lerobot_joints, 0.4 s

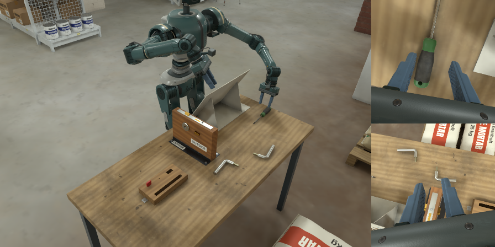R joints 113 67 -92 86 -79 76 -5, 553 -377 464, 51 24 -83, 43 -90 1, 26. L joints 61 36 -77 74 -102 72 -50, 527 186 84, 1 -21 -98, -100 -7 1, 50. Torso joints 498. Base. Camera 1282 -1297 1131, -56 57 -60, 72 70 0
{"right_j1.pos": 113.5, "right_j2.pos": 67.1, "right_j3.pos": -91.6, "right_j4.pos": 86.5, "right_j5.pos": -79.3, "right_j6.pos": 76.4, "right_j7.pos": -4.9, "right_grip.pos": 23, "left_j1.pos": 61.0, "left_j2.pos": 35.7, "left_j3.pos": -77.0, "left_j4.pos": 74.1, "left_j5.pos": -101.6, "left_j6.pos": 72.0, "left_j7.pos": -50.5, "left_grip.pos": 45, "t1.pos": 498.5, "forward.pos": 0.0, "left.pos": 0.0, "turn_left.pos": 0.0}

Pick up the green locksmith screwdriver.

{"right_j1.pos": 113.4, "right_j2.pos": 67.0, "right_j3.pos": -91.6, "right_j4.pos": 86.4, "right_j5.pos": -79.3, "right_j6.pos": 76.4, "right_j7.pos": -4.9, "right_grip.pos": 23, "left_j1.pos": 60.5, "left_j2.pos": 35.1, "left_j3.pos": -77.0, "left_j4.pos": 73.2, "left_j5.pos": -101.9, "left_j6.pos": 71.2, "left_j7.pos": -50.6, "left_grip.pos": 45, "t1.pos": 498.4, "forward.pos": -0.1, "left.pos": -0.2, "turn_left.pos": 0.0}
